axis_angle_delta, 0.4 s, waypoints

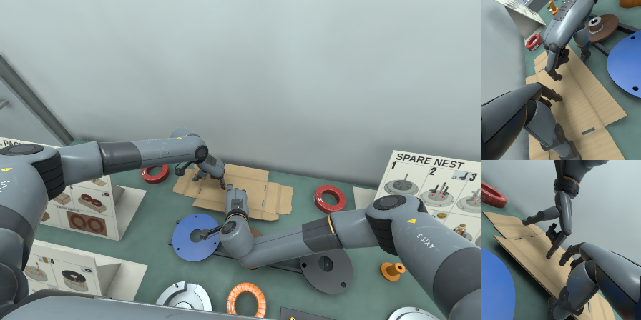R 465 66 25, 35 1 -94, 93 9 35, 41, tips 17 7 116, 27 84 117, 6 44 75, -13 40 67. L 543 164 30, 4 24 -97, -4 97 23, 69, tips 17 13 122, 29 -102 125, 6 -44 75, -13 -40 67. Base. Head 6 52. Camera 121 8 719, 61 6 -79, 10 -99 0

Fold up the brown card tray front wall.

right position: 0.3 -0.2 0.4; rotation: 0.03 0.82 0.57 0.4; gripper: 3.7; thumb: 0.1 0.4 -0.2; index: 0.0 0.0 0.0; middle: 0.0 0.0 0.0; ring: 0.0 0.0 0.0
left position: -0.2 0.2 -1.5; rotation: 1.00 0.09 0.04 2.7; gripper: 7.1; thumb: 0.0 0.0 -0.1; index: 0.1 -0.8 -0.3; middle: 0.0 0.0 0.0; ring: 0.0 0.0 0.0
base: 0.0 0.0 0.0
head: -0.1 -0.1
